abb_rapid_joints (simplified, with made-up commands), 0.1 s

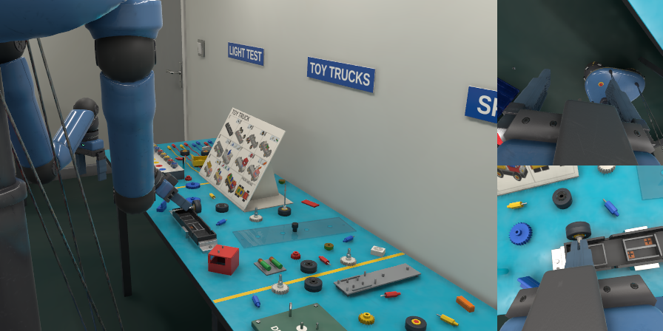R joints -48 16 76 -44 -83 80, 520 44 53, 61 -36 -70, -50 -87 1, 2. L joints 27 11 104 0 -115 -27, 448 400 105, 0 0 -100, 0 -100 0, 94. Torso joints 671. Base. Camera -587 -959 668, 78 54 -31, 57 -82 1
T_ROB_R: MoveAbsJ [-48.2,16.1,75.9,-44.4,-83.2,79.9], v10, fine, tool0;
T_ROB_R: g_MoveTo 2.4;
T_ROB_L: MoveAbsJ [26.6,11.4,103.8,0.0,-115.1,-26.6], v10, fine, tool0;
T_ROB_L: g_MoveTo 94.0;
Set_torso [670.9];
Set_base [0.0,0.0,0.0];

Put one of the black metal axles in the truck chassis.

T_ROB_R: MoveAbsJ [-48.2,16.2,74.1,-44.6,-81.9,81.1], v80, fine, tool0;
T_ROB_R: g_MoveTo 0.2;
T_ROB_L: MoveAbsJ [26.6,11.4,103.9,0.0,-115.2,-26.6], v10, fine, tool0;
Set_base [0.1,0.0,0.0];
